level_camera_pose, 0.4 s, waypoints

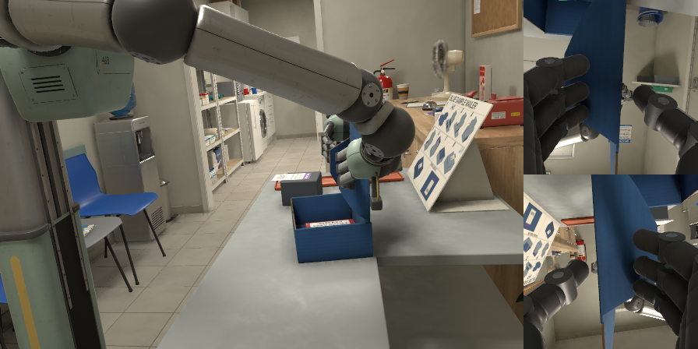R 182 213 854, 3 47 88, -100 -3 5, 36, tips 0 -27 145, 23 26 147, 0 26 146, -23 26 146. L 191 215 1090, -5 48 -88, 100 2 -5, 35, tips 0 27 145, 23 -26 146, 0 -26 146, -23 -26 146. Base. Camera 393, -2 22 97, 99 10 0
R546553464503547588400497505036t500500500i500500500m500500500r500500500 L548554523495548412600502495035t500500500i500500500m500500500r500500500 B500500500

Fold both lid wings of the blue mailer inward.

R546553470503547588400497505028t500502500i500495500m500496500r500498500 L548554517495548412600502496027t500496500i500505500m500504500r500500501
